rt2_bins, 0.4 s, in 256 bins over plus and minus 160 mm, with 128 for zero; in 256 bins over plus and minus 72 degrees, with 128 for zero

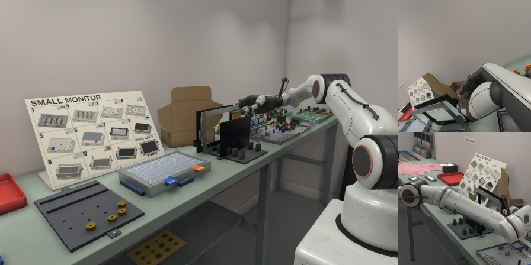R 674 -347 154, 12 95 -29, 99 -11 4, 19, tips 21 47 176, 33 87 178, 9 87 178, -14 57 94, -30 55 84. Base. Camera 34 639 339, 66 -70 -25, -73 -68 -2

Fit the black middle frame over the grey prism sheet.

0 131 127 127 130 128 127 219 128 128 128 128 128 128 128 128 128 128 128 128 128 128 128 128 128 128
